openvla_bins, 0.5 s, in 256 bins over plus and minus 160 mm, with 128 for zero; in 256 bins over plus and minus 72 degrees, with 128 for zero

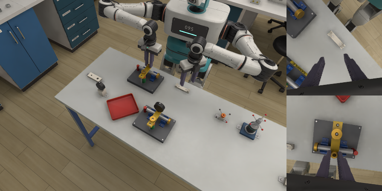R 35 -190 1163, 0 58 82, -84 -44 31, 20. L 249 -78 1066, 0 58 82, 92 -31 22, 60. Base. Camera 959, 0 -58 -82

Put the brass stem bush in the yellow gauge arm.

128 132 134 128 128 128 0 128 128 128 128 128 128 119 128 128 128
